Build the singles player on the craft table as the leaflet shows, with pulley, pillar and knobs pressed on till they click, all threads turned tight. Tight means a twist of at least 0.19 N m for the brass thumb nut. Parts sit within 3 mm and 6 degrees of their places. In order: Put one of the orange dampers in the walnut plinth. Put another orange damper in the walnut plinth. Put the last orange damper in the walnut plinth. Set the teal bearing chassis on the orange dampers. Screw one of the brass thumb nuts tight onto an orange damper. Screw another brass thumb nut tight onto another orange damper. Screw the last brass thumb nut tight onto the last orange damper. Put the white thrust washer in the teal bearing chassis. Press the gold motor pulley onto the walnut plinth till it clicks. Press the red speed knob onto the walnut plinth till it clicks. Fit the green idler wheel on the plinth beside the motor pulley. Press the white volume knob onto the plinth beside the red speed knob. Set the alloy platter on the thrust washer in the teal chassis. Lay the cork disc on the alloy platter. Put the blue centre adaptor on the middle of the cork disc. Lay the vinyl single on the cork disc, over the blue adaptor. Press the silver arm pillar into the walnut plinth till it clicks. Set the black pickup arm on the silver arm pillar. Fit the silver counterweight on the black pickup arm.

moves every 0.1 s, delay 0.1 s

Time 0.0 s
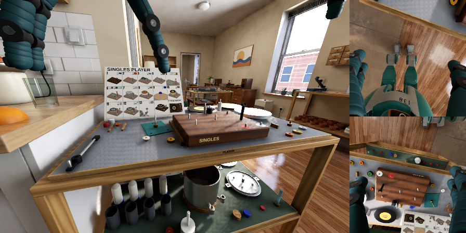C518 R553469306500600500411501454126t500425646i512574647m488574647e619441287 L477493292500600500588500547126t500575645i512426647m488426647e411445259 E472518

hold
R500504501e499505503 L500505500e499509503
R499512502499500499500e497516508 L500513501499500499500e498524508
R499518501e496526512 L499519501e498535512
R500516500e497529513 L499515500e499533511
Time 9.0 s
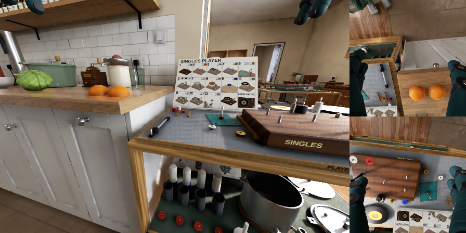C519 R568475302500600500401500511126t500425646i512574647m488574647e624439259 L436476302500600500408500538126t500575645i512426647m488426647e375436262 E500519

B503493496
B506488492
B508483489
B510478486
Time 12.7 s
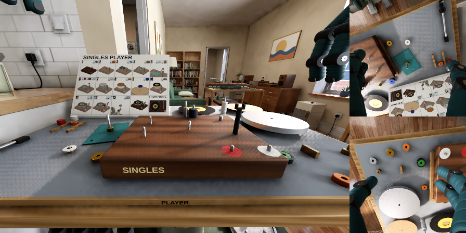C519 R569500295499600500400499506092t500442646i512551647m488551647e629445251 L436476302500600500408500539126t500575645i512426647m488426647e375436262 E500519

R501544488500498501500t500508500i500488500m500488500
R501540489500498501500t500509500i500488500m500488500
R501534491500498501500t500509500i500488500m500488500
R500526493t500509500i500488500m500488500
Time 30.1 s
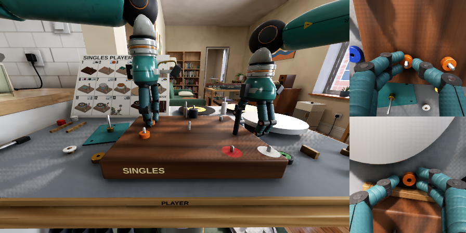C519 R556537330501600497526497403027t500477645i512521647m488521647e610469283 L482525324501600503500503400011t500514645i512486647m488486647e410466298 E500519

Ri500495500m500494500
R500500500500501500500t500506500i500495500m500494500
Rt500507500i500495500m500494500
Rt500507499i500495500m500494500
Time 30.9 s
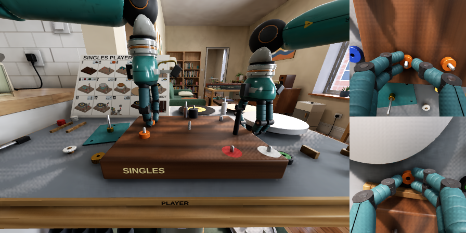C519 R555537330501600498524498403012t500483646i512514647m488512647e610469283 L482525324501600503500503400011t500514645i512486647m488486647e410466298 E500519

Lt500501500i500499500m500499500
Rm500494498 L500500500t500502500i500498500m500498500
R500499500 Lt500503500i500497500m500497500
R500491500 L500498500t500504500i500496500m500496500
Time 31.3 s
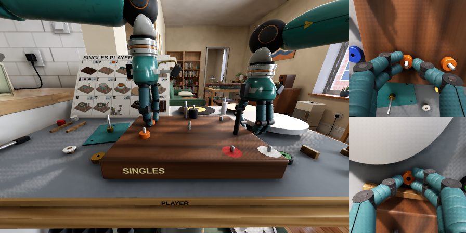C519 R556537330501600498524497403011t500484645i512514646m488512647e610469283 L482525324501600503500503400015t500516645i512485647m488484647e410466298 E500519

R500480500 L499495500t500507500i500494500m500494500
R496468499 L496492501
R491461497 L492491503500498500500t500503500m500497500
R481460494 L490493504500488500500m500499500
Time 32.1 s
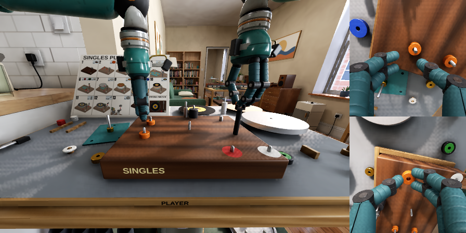C519 R541512326500600498524498403011t500485645i512514646m488512647e604460287 L476521326500600503536503407027t500523645i512478647m488478647e407464296 E500519

R453491486 L490499504500468501500
R453493487 L490498504499468500500
R454495487500500500500 L490499504499468499500
R458500488 L489499504500468500500
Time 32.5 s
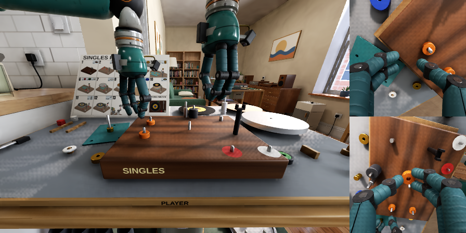C519 R520508320500600499525499403011t500485645i512514646m488512647e591458295 L472521328499600502575502434027t500523645i512478647m488478647e405463295 E500519

R464505489 L490499504500468500500
R475510492501499501500 L490499504500468500500
R485513496 L490499504500468500500e494495497
R494510498 L490498504500468500500
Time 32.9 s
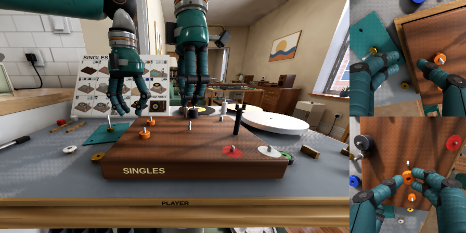C519 R506511316500600500526500403011t500485645i512514646m488512647e578459299 L467520329498600501597502476027t500523645i512478647m488478647e402463294 E500519

L490498504500468500500
L490499504500468500500
L490500504500468500500
L489499504500467499500
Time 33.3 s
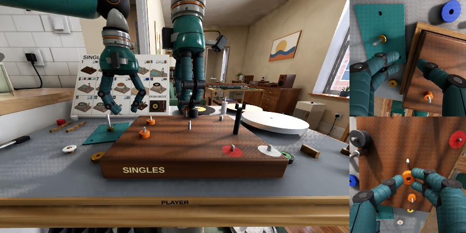C519 R505512316500600500526500403011t500485645i512514646m488512647e577460300 L463519331498600500597502524027t500523645i512478647m488478647e400462293 E500519

L489499504500467499500
L490499504500468500500
L491499504500468500500
L490499504500468500500
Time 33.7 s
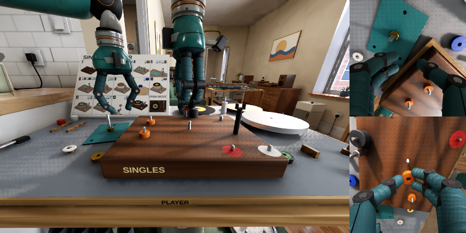C519 R505512316500600500526500403011t500485645i512514646m488512647e577460300 L458519333499600500575501566027t500523645i512478647m488478647e397461291 E500519

L489499504500468500500
L489499504500468500500
L490499504500468500500e495496496
L490499504500468500500e495495496
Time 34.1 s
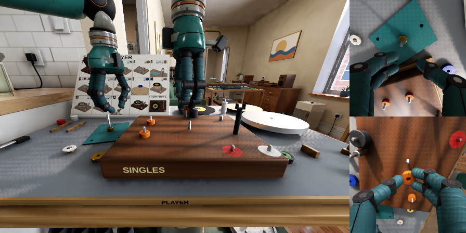C519 R505512316500600500526500403011t500485645i512514646m488512647e577460300 L454519335500600500535501594027t500523645i512478647m488478647e395461290 E500519

L490499504500468500500
L489500504500468500500
L490498504501470500500
L493499502500480500500
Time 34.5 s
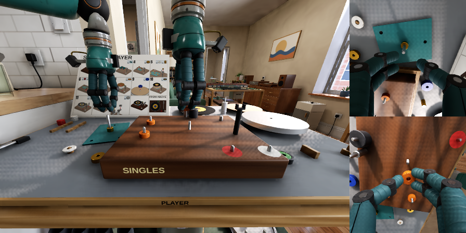C519 R505513316500600500526500403011t500485645i512514646m488512647e577460300 L449518336500600500483500599027t500523645i512478647m488478647e392460288 E500519

L497500501500492500500
hold
hold
R505508502499500499500 L500511495t500498500i500502500m500502500
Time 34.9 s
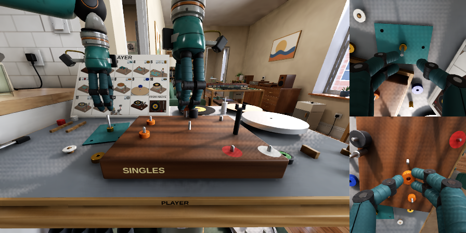C519 R505513316500600500526500403011t500485645i512514646m488512647e577460300 L448518337500600500476500597027t500523645i512478647m488478647e392460287 E500519

R510515504497500498500 L500521491500500500500t500497499i500503499m500503499
R508516504 L500526493t500498500i500502500m500502500
R504513502498500499500 L500525498t500497499i500502499m500503499
R501511501 L500523499t500501500i500499500m500501500
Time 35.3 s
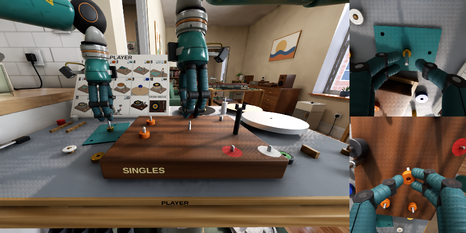C519 R509519317502600497526496403011t500485645i512514646m488512647e579463300 L448528334500600500476500597022t500520645i512481646m488481647e390464287 E500519

R500508500 L500519500t500500501i500500501
R500504500 L500514500t500501501i500500501
Rt500507498i500493498m500493497 L500511500m500499500
L500506500
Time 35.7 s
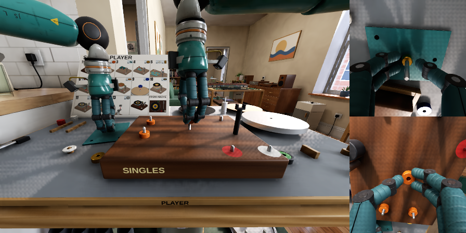C519 R509521317502600496526496403011t500485645i512514646m488512647e579464300 L448534334500600500476500597023t500521646i512480647m488481646e390467287 E500519

hold
L500501500
hold
R500501500
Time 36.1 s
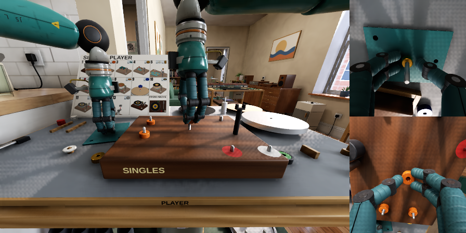C519 R509521317502600496526496403011t500484646i512513646m488511646e579465300 L448535334500600500476500597023t500521646i512481647m488480646e391468287 E500519

R500506500
R500511500 L500502500i500499499
R499511500
R499509500
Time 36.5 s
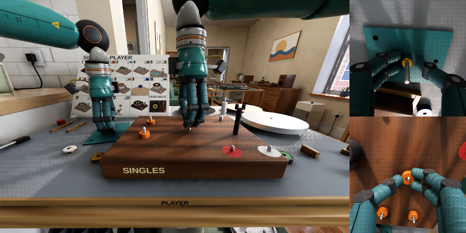C519 R509525317502600496526496403011t500484646i512513646m488511646e578466300 L448535334500600500476500597023t500520645i512480646m488480646e391468287 E500519

L500502500
Li500500501
hold
Lt500501500
Lt500496500i500504500m500504500
Lt500495500i500505500
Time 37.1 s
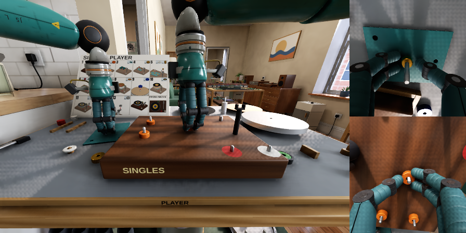C519 R508526317502600497526496403011t500484646i512513646m488511646e579467300 L448535334500600500476500597023t500520645i512480646m488480646e391468287 E500519

L500501500500501500500m500505500
Lt500495500i500505500m500505500
L500501500499499500500t500495500i500505500m500505500
Lt500495500i500505500m500505500
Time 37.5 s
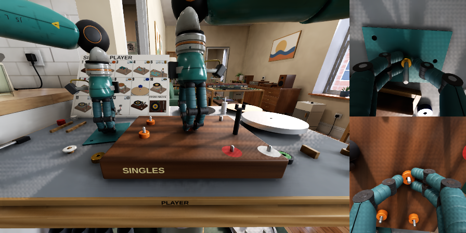C519 R508526317502600497526496403011t500484646i512513646m488511646e579467300 L448535334500600501477499597012t500515645i512485647m488486646e391468287 E500519

Lt500499500i500501500m500501500
Rt500508497m500495498 Lt500492496i500506497m500505497
Lt500485493i500512495m500511495
Rt500506498i500495498m500496499 L500499500t500479489i500517492m500515493
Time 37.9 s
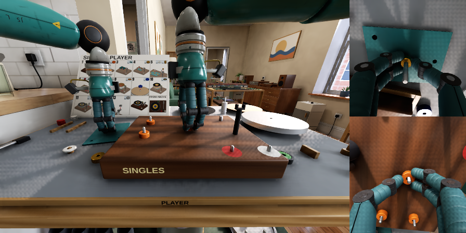C519 R508526317502600497526496403011t500484646i512513647m488512646e579467300 L448535334500600500476500597008t500513645i512487646m488489646e391468287 E500519

Rt500502499i500498499m500498499 L500489499t500481490
R500500500t500499500i500501500m500501500 L502477499t500481490i500517493
Rt500497500i500502500m500502500 L507469497501503500500
R500499500t500496500i500503500m500503500 L511469495500506500500t500482491
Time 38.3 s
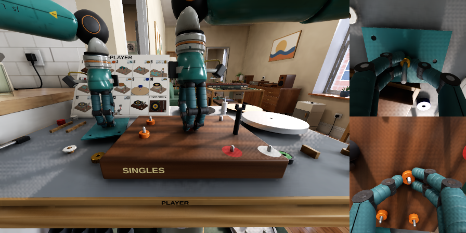C519 R508525317502600496526496403013t500483646i512515647m488513647e579467300 L448529334500600500476500597006t500511644i512487646m488489646e391466287 E500519

R500497500t500495500i500504500m500504500 L513475494500511500500e505486503
R500494500t500493500i500507500m500509500 L513483494500515500500
R501487500t500495500 L513488493500518500500
R502479500 L515490493500519500500
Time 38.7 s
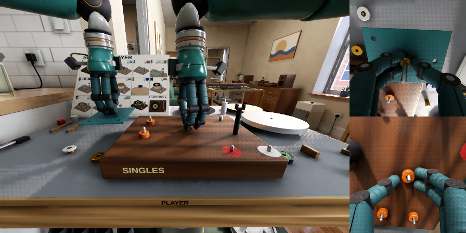C519 R508524317502600496526496403025t500477646i512520647m488519647e578466300 L454520331500600500494500600006t500511644i512487646m488489646e392460288 E500519

R508467498 L515491493500519500500
R517460494 L515492493499518500500
R531465489e530478488 L516493492500518500500
R543476485e543482481 L517495492500518500500
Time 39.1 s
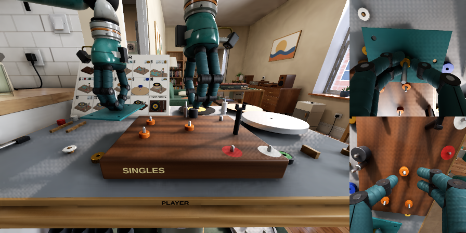C519 R513509315502600497526496403030t500475646i512523647m488523647e582459299 L460516328500600500522500598006t500511644i512487646m488489646e396459290 E500519

R551489483500500500500e548492476 L517495492500518500500
R552498483e549499472 L516495492500518500500
R553504482e548499467 L516496492500518500500
R552504482 L517496492500518500500
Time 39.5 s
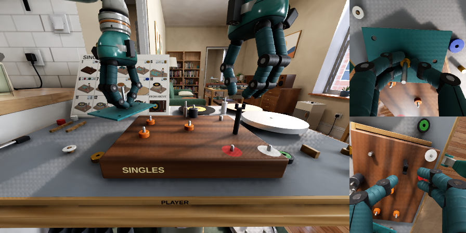C519 R538505307501600497526497403030t500475646i512523647m488523647e607454285 L468514324500600500551500586006t500511644i512487646m488489646e401459293 E500519

R552504482500501500500 L517496492500518500500
R552505482 L516497492500518500500
R552506482500500500500 L517496492500518500500
R550509483 L517496492500519500500
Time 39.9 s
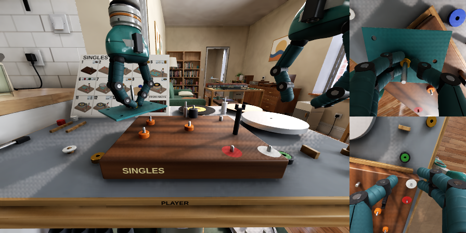C519 R561507299501600498525497403030t500475646i512523647m488523647e625452264 L476513321500600500572500569006t500511644i512487646m488489646e406459295 E500519

R548516484 L517496492500519500500
R543524486500500501500 L516497492500518500500
R532531489 L516497492499518500500
R521535493 L516497492499518500500
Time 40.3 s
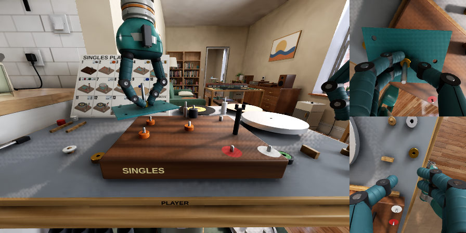C519 R578515293500600498525498403030t500475646i512523647m488523647e632449247 L482511318500600500587500550006t500511644i512487646m488489646e410459297 E500519

R510532497 L517498492500518500500
R503524499 L517498493500518499500
R500513500 L517498492500518499500
L516499492500518500500e514497504
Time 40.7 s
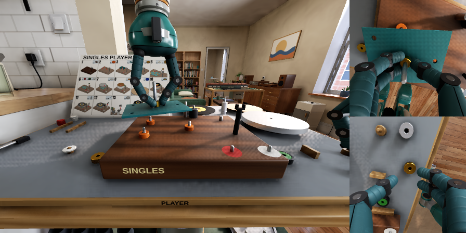C519 R582527291501600497526497403030t500475646i512523647m488523647e633450243 L489511314500600500597500524006t500511644i512487646m488489646e416459299 E500519

L515501493500517500500
L513504494500514500500
L508503496500508500500
hold
